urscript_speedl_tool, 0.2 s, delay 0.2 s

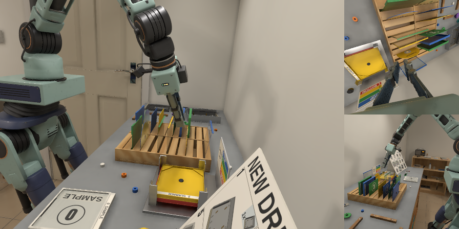R 37 196 602, 30 89 35, 5 -38 92, 17. Base. Camera 1178, 2 29 96, 100 -7 0

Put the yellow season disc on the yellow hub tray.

speedl(in_tool([-0.054, 0.080, 0.035, 0.15, 0.50, -1.48]), a=5)
rq_move(224)
set_base([0.000, 0.000, 0.00])
